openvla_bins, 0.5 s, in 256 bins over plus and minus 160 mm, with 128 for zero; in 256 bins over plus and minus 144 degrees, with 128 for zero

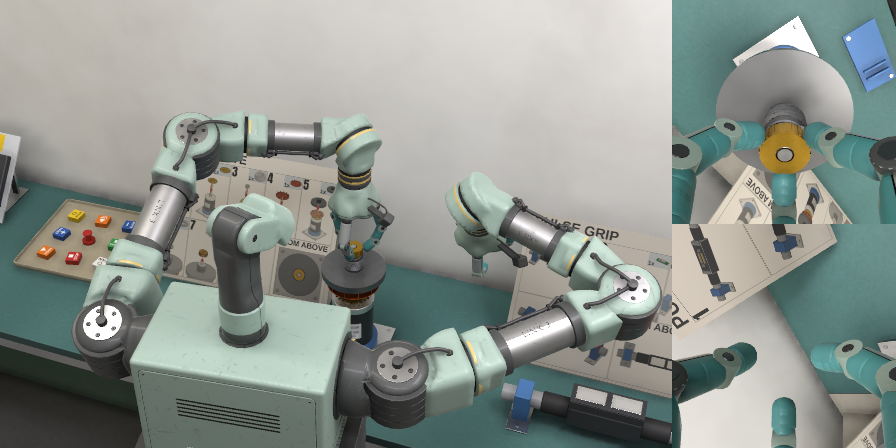R 274 47 1803, 22 35 91, -95 30 12, 43, tips 0 -29 147, 25 15 146, -25 14 147. L 34 40 1869, 1 78 62, -36 58 -73, 32, tips 0 24 147, 21 -11 147, -21 -12 146. Base. Camera 2258, -1 -78 -62

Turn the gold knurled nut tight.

128 128 128 128 128 128 77 128 128 128 128 128 128 128 128 128 128 127 128 128 85 94 75 128 131 128 131 126 128 125 126 129 128 128 128
